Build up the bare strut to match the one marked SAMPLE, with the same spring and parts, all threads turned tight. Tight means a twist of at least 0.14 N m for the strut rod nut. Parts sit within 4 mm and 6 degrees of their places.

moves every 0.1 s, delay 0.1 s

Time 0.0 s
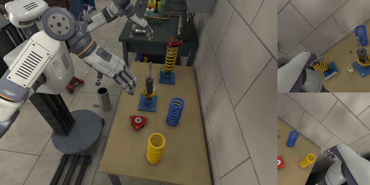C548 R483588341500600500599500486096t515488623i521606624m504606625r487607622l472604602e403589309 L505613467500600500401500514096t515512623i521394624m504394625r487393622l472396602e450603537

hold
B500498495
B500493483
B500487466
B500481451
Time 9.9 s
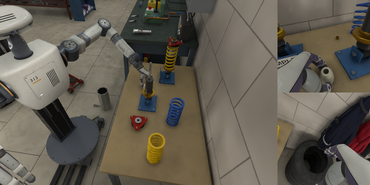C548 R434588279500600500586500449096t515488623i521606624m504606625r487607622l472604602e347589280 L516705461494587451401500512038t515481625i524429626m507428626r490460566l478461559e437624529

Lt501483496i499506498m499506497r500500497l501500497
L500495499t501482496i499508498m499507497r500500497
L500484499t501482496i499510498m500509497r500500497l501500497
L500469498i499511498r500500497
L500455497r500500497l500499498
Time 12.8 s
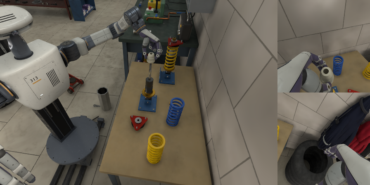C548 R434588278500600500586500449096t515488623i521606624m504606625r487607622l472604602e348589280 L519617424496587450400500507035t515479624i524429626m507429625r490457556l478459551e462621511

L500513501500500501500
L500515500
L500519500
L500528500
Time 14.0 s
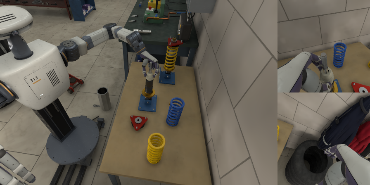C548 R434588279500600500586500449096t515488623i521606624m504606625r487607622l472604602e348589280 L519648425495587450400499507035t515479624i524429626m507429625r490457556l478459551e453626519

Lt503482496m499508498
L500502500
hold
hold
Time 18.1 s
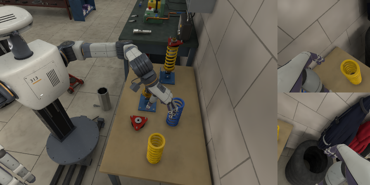C548 R434588278500600500586500449096t515488623i521606624m504606625r487607622l472604602e348589280 L525638347496600492408499540092t515507625i524400625m506400625r490459566l478461559e483615441

L495525454505506496500e487505455
L495522464504504497500
L495517475503503498500
L497509488
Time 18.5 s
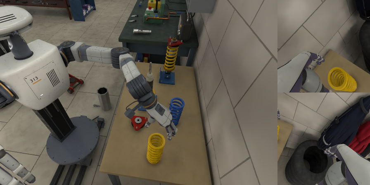C548 R434588278500600500586500449096t515488623i521606624m504606625r487607622l472604602e348589280 L523647331499600499411500546092t515507625i524400625m506400625r490459566l478461559e478617422

hold
hold
hold
hold
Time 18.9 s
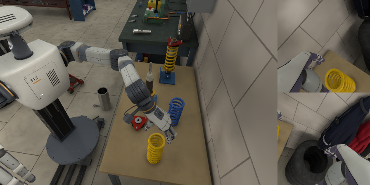C548 R434588279500600500586500449096t515488623i521606624m504606625r487607622l472604602e348589280 L523648329500600500412500547092t515507625i524400625m506400625r490459566l478461559e477617419

L501508500
L501517501
L501525502
L501527502
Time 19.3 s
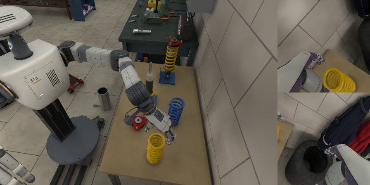C548 R434588278500600500586500449096t515488623i521606624m504606625r487607622l472604602e348589280 L523652329500600500412500547092t515507625i524400625m506400625r490459566l478461559e477619420

L500525501
L500521501
L500517500
L500515501
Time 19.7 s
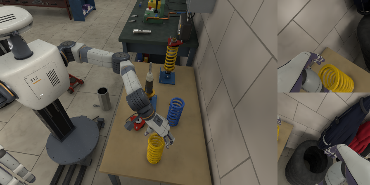C548 R434588278500600500586500449096t515488623i521606624m504606625r487607622l472604602e348589280 L523661330500600500412500547092t515507625i524400625m506400625r490459566l478461559e478624421

L500510500
hold
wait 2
Lt500496500i500505500m500505500
hold
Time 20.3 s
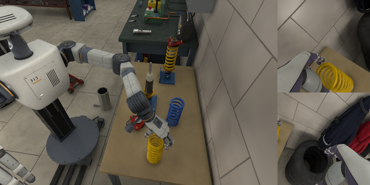C548 R434588278500600500586500449096t515488623i521606624m504606625r487607622l472604602e348589280 L523664330500600500412500547092t515507625i524400625m506400625r490459566l478461559e479626422

Lt500497500i500505500m500505500
Lt500497500i500505500m500505500
Lt500497500i500505500m500505500
Lt500497500i500505500m500505500
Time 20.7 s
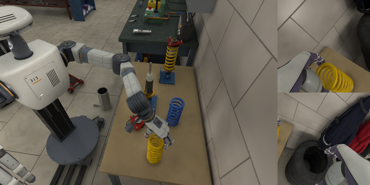C548 R434588279500600500586500449096t515488623i521606624m504606625r487607622l472604602e348589280 L523664330500600500412500547081t515502625i523407625m506406625r490459566l478461559e479626422

Lt500497500i500505500m500505500
Lt500497500i500499500m500500501
Lt500500499m500499500
Lt500490500i500507500m500506499r500500499l500500499
Lt501477500i499514500m500513498r500500497l501500497
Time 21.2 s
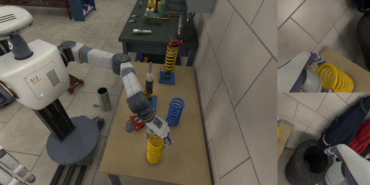C548 R434588278500600500586500449096t515488623i521606624m504606625r487607622l472604602e348589280 L523664330500600500412500547075t515499624i524409625m506409626r490459566l478461559e479626421

Lt502467497i499519499m500518497
L500494501r500500497l501499497
L500485504t502465496i499519499m500518497r500500497e502489502
L501472510500501499500m500517497l500500498
